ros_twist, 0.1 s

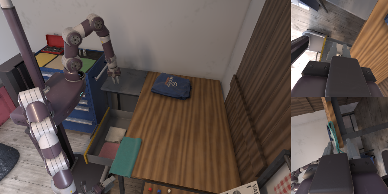R 438 -275 802, 51 83 -24, -13 -20 -97, 45. L 259 417 1011, 8 14 -99, 98 16 10, 20. Base. Camera 691 -748 1865, -12 76 -64, 98 19 3

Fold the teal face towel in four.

right_twist: {linear: {x: 0.031, y: 0.027, z: 0.000}, angular: {x: -0.01, y: 0.00, z: 0.09}}
right_gripper: {position: 0.045}
left_twist: {linear: {x: 0.000, y: 0.000, z: 0.000}, angular: {x: 0.00, y: 0.00, z: 0.00}}
left_gripper: {position: 0.020}
cmd_vel: {linear: {x: 0.000, y: 0.000}, angular: {z: 0.00}}
